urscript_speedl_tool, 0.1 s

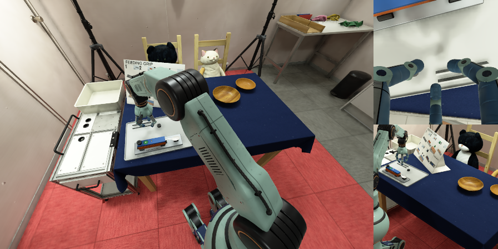R -227 597 495, -2 100 -1, -88 -1 48, 40, tips 0 -28 147, 24 14 147, -24 14 147. Camera 678, 0 78 63, 100 0 0

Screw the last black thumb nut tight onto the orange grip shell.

speedl(in_tool([-0.125, -0.105, 0.034, 0.03, -0.01, -1.80]), a=5)
rq_move(183)
set_thumb([0.000, 0.000, 0.000])
set_index([0.000, 0.000, 0.000])
set_middle([0.000, 0.000, 0.000])
